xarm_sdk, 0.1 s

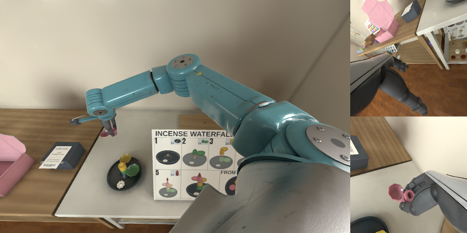R 601 -147 171, -11 7 -99, 90 -42 -13, 22, tips 15 30 124, 24 67 125, 6 67 125. L 264 312 65, -6 0 -100, -100 0 6, 96, tips 15 12 123, 21 -106 124, 4 -106 125. Base. Head -45 42. Camera 117 -59 620, 52 -53 -67, -71 -70 0
right.set_servo_cartesian([600.6, -147.0, 170.7, -172.4, -1.2, 64.9])
right.set_gripper_position(195)
right.move_thumb(15.5, 29.9, 123.7)
right.move_index(24.1, 66.6, 125.2)
right.move_middle(5.9, 67.3, 125.3)
left.set_servo_cartesian([264.4, 312.0, 65.1, 176.7, 0.2, -89.9])
left.set_gripper_position(850)
left.move_thumb(15.1, 12.0, 123.1)
left.move_index(21.2, -105.6, 124.2)
left.move_middle(4.1, -106.2, 125.3)
base.move(0.0, 0.0, 0.0)
head.move(-45.3, 41.8)

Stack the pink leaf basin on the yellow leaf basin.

right.set_servo_cartesian([565.8, -125.1, 167.7, -172.6, -1.7, 50.9])
right.set_gripper_position(66)
right.move_thumb(17.5, 50.8, 116.7)
right.move_index(22.5, 55.9, 122.2)
right.move_middle(5.7, 56.4, 121.4)
base.move(0.0, -0.1, 0.0)
head.move(-45.2, 41.8)
